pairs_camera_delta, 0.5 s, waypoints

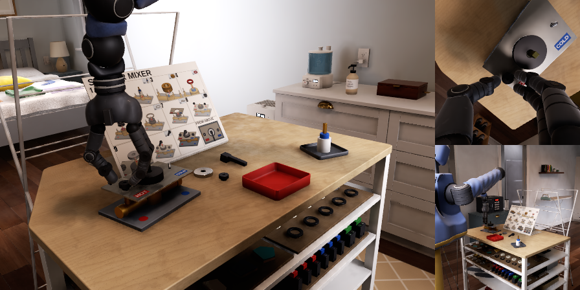R -200 62 794, 6 94 33, 100 -6 -1, 26, tips 0 -25 176, 15 23 178, -15 23 178. Camera 420, -4 -94 -33

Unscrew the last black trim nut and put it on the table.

position x=+1 y=+0 z=+3 rotation rx=+2.0 ry=+55.5 rz=+19.7 grip=+1 thumb thumb_x=+0 thumb_y=+1 thumb_z=+0 index index_x=+0 index_y=+1 index_z=+0 middle middle_x=+0 middle_y=+1 middle_z=+0
